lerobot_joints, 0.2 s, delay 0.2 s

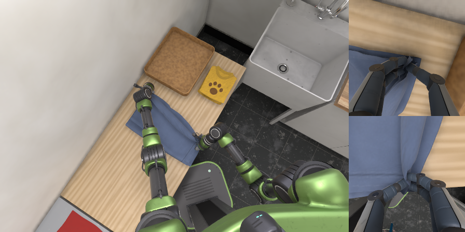R joints -18 -13 107 42 -98 64, 354 -42 31, 18 16 -97, 68 -73 0, 0, tips 0 -5 142, 12 8 145, -12 8 144. L joints -3 34 47 26 -44 125, 733 172 33, 13 11 -98, 75 -66 2, 0, tips 0 5 143, 12 -8 145, -12 -7 145. Torso joints 698. Base. Camera 239 137 1373, 23 -6 -97, -29 -96 0
{"right_j1.pos": -18.0, "right_j2.pos": -13.4, "right_j3.pos": 106.7, "right_j4.pos": 41.8, "right_j5.pos": -98.1, "right_j6.pos": 64.4, "right_grip.pos": 0, "right_thumb_x.pos": 0.0, "right_thumb_y.pos": -5.4, "right_thumb_z.pos": 141.6, "right_index_x.pos": 11.5, "right_index_y.pos": 8.1, "right_index_z.pos": 144.5, "right_middle_x.pos": -11.5, "right_middle_y.pos": 8.4, "right_middle_z.pos": 143.9, "left_j1.pos": -2.8, "left_j2.pos": 33.5, "left_j3.pos": 46.6, "left_j4.pos": 26.3, "left_j5.pos": -44.1, "left_j6.pos": 124.9, "left_grip.pos": 0, "left_thumb_x.pos": 0.0, "left_thumb_y.pos": 5.0, "left_thumb_z.pos": 142.6, "left_index_x.pos": 11.5, "left_index_y.pos": -7.6, "left_index_z.pos": 145.4, "left_middle_x.pos": -11.5, "left_middle_y.pos": -7.5, "left_middle_z.pos": 145.0, "t1.pos": 697.8, "forward.pos": 0.0, "left.pos": 0.0, "turn_left.pos": 0.0}

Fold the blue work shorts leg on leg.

{"right_j1.pos": -21.2, "right_j2.pos": -14.2, "right_j3.pos": 112.3, "right_j4.pos": 42.3, "right_j5.pos": -99.5, "right_j6.pos": 70.0, "right_grip.pos": 0, "right_thumb_x.pos": 0.0, "right_thumb_y.pos": 14.3, "right_thumb_z.pos": 129.7, "right_index_x.pos": 11.5, "right_index_y.pos": -10.3, "right_index_z.pos": 135.5, "right_middle_x.pos": -11.5, "right_middle_y.pos": -7.2, "right_middle_z.pos": 136.4, "left_j1.pos": -0.6, "left_j2.pos": 26.8, "left_j3.pos": 65.1, "left_j4.pos": 23.6, "left_j5.pos": -55.7, "left_j6.pos": 128.8, "left_grip.pos": 0, "left_thumb_x.pos": 0.0, "left_thumb_y.pos": -5.0, "left_thumb_z.pos": 137.6, "left_index_x.pos": 11.5, "left_index_y.pos": 1.4, "left_index_z.pos": 141.4, "left_middle_x.pos": -11.5, "left_middle_y.pos": 0.5, "left_middle_z.pos": 141.0, "t1.pos": 697.8, "forward.pos": 0.0, "left.pos": 0.0, "turn_left.pos": 0.0}
